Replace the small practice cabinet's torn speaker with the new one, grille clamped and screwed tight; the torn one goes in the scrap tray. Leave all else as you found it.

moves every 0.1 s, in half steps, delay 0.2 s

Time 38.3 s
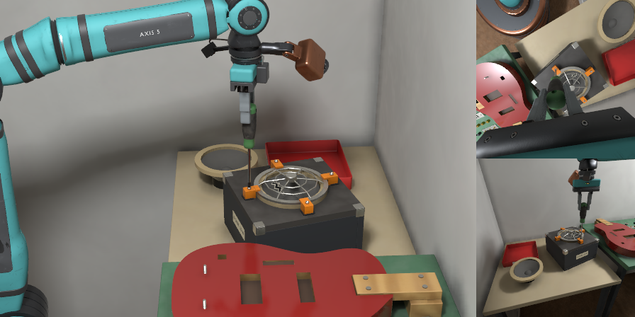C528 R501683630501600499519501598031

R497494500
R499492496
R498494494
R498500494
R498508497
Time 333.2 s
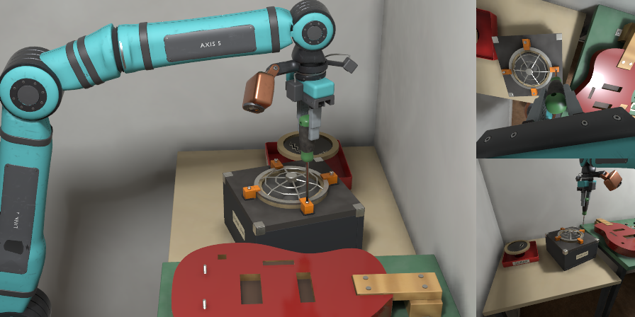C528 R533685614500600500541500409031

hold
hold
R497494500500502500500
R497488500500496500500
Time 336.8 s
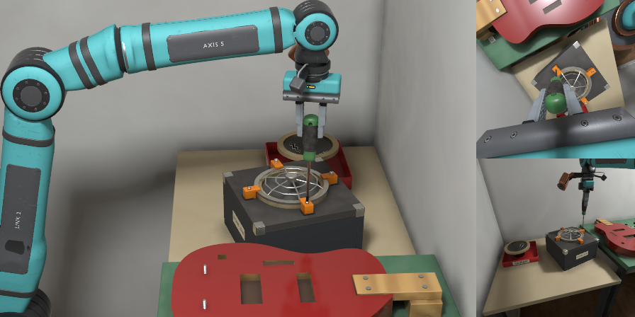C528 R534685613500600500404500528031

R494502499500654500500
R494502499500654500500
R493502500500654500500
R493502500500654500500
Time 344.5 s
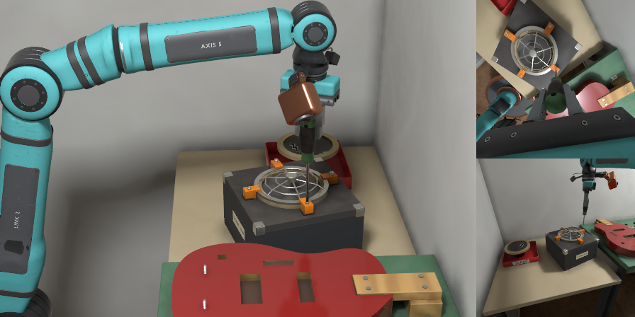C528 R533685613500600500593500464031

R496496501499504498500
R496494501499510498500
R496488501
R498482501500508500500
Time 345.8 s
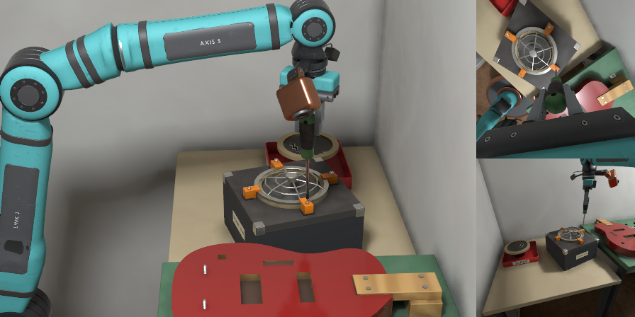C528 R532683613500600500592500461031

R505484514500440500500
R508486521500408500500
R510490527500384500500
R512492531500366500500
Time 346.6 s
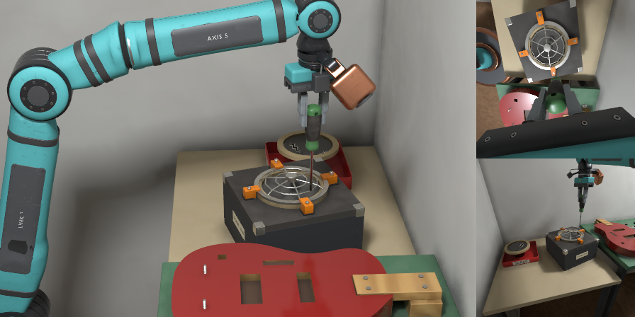C528 R535681619499600500591501541031

R513494532502352499500
R513494532502352499500
R514496534502352499500
R514496534502352499500
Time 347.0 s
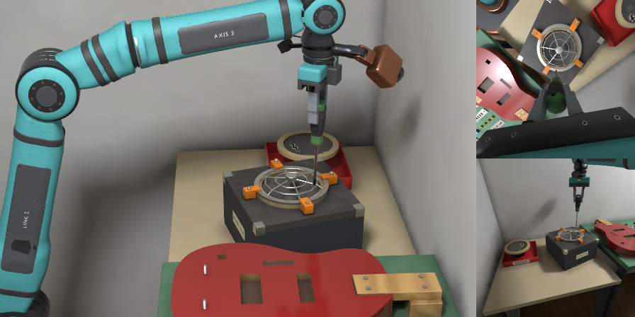C528 R538681624500600500534500594031

R514494534500352500500
R513494532500352500500
R513494532500352500500
R513496532500352500500
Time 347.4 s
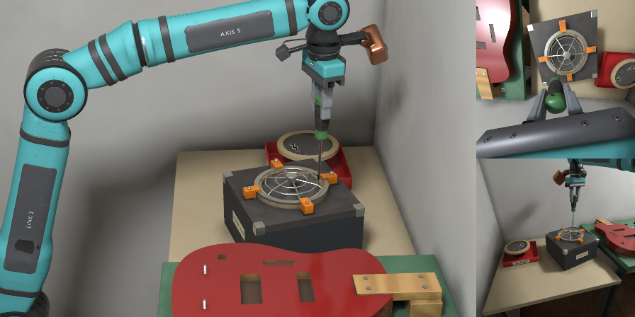C528 R540680629500600500456500590031

R514496534501350502500
R513496532501350502500
R513494532501352502500
R513494532500352500500
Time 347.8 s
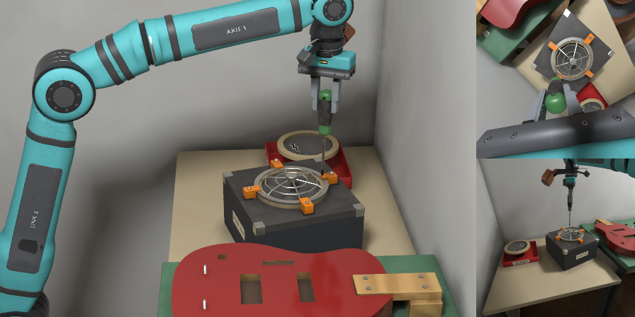C528 R543680634501600500405501530031

R513494535500352500500
R514496534500352500500
R513496532500356500500
R511500529500370500500
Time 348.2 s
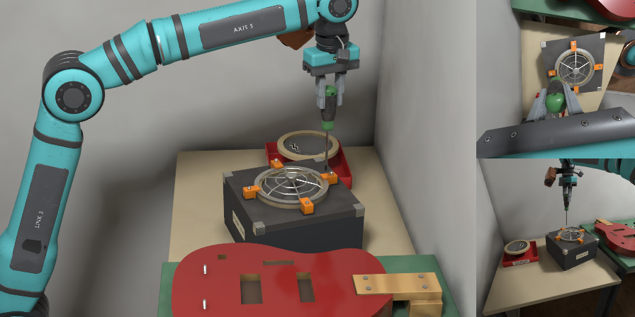C528 R546680639500600500412500452031

R510504525499390498500
R506508518497422500500
R503508510497450500500
R499504506
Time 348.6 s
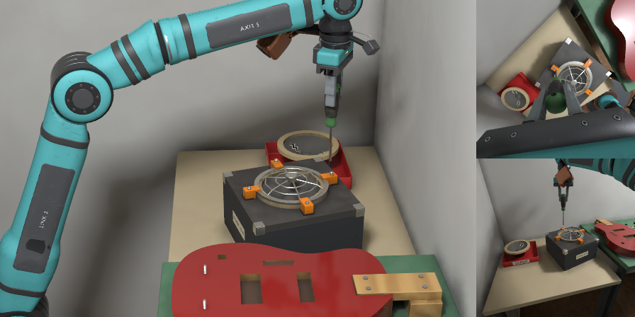C528 R548680644500600501467501406031

R498500504500488500500
R497498502
hold
hold
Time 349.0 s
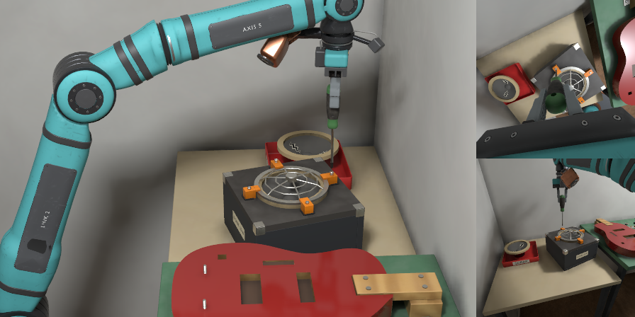C528 R549682645500600499488499401031

hold
R497502500
R497508500
R497514500500502500500
R497518500500510500500
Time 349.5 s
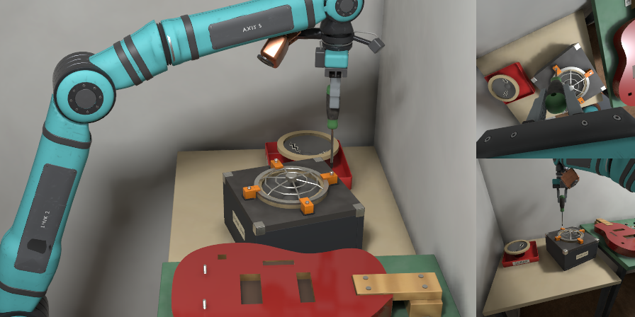C528 R549682645500600500489500401031

R497514500500548500500
R498508501500590500500
R500504500500624500500
R500502500500642500500
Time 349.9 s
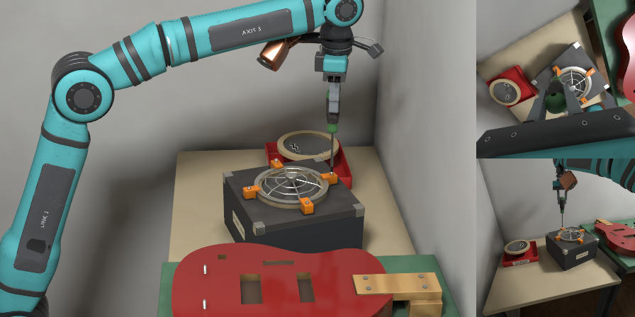C528 R549684645500600500477500403031

R499502498500648500500
R499502498502650499500
R498502497500650500500
R498502497500650500500
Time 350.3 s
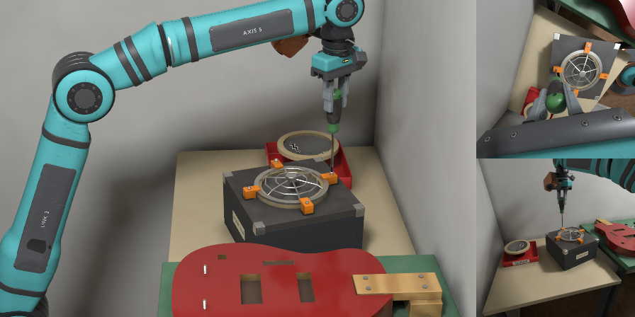C528 R549685645500600500417500444031

R498502497500650500500
R498502497500652500500
R496502498500652500500
R496502498500652500500
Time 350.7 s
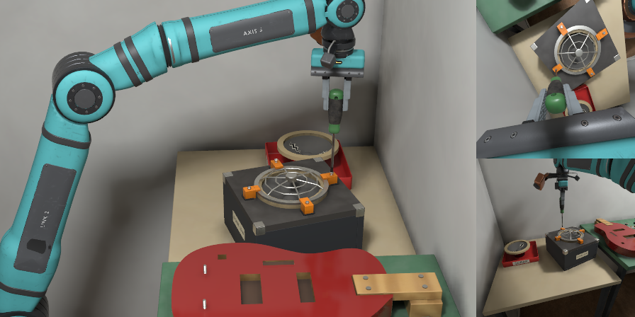C528 R549685645500600500402500522031

R494502499500650500500
R494502499500650500500
R494502499500650500500
R494502502498652501500
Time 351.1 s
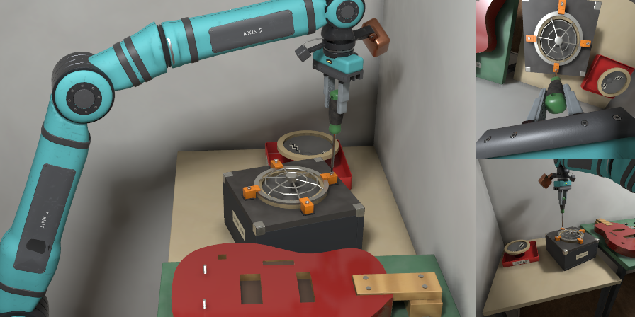C528 R549685644500600500449500586031

R494502502498652501500
R494502502498652501500
R494502502500650500500
R494502502500650500500
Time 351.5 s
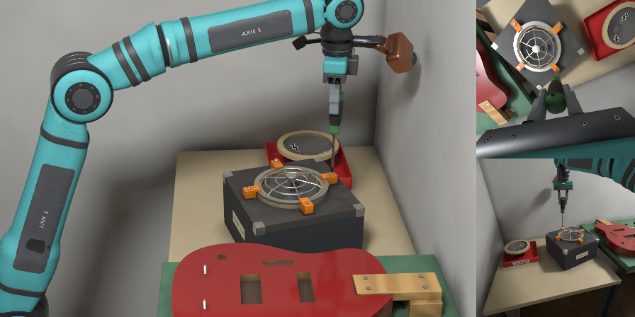C528 R549685644500600500528500596031

R495502503500650500500
R496502505498650501500
R496502505500652503500
R498502504501652502500
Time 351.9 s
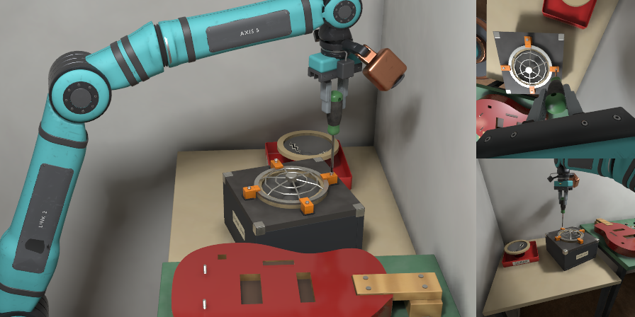C528 R548685644501600500589499545031

R498502504501652502500
R498502504500650500500
R498502504500648500500
R498502504500618500500
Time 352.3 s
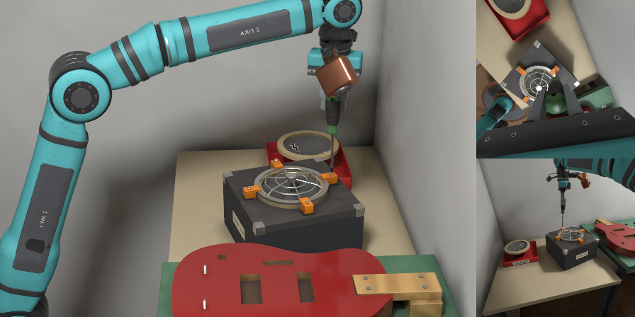C528 R548685645500600500594500466031

R498502501501574502500
hold
hold
hold
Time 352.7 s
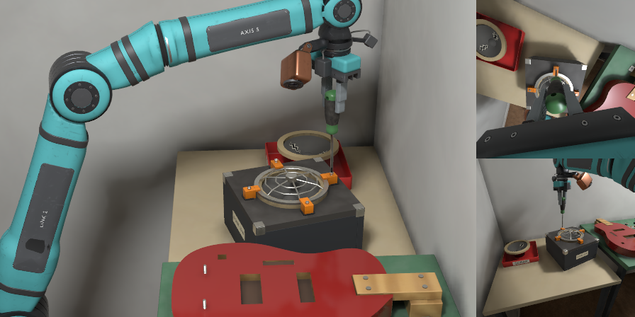C528 R548685645500600500559500419031

R497502502500502500500
hold
hold
R498494501
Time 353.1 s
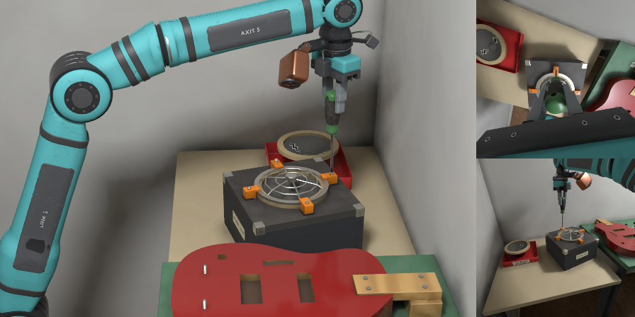C528 R548685645500600500556500417031

R497488500501494502500
R497488500500456500500
R496488498500410500500
R496492498500374500500
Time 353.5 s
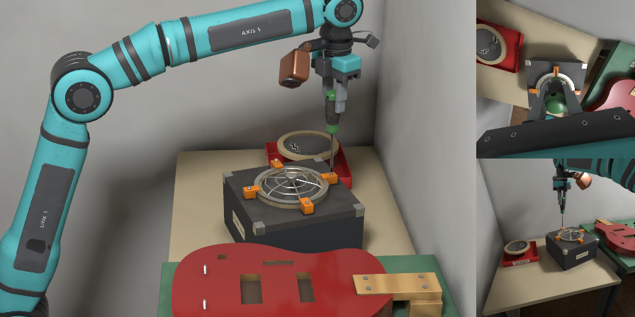C528 R549684645500600500557500418031

R496494498500356500500
R496496498500350500500
R496496498500348497500
R499496498500348497500
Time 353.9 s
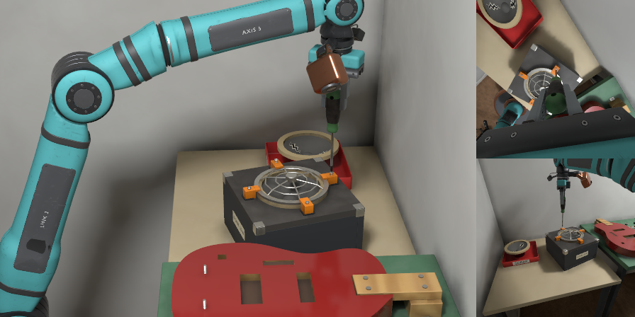C528 R548684645499600500595501469031

R499496498500348497500
R499496498500348500500
R499498498500346500500
R500498500502346499500
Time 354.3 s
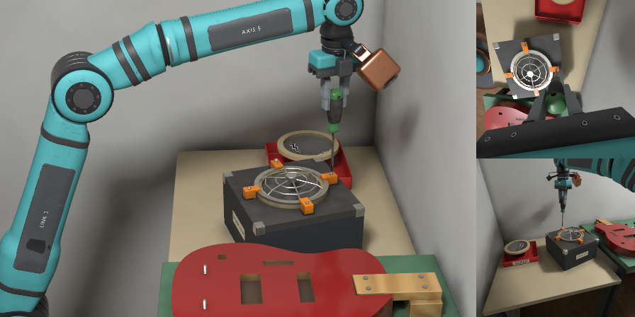C528 R549683644500600500587500549031

R500496500502346499500
R498496501502348499500
R498496501502348499500
R498496501500348500500
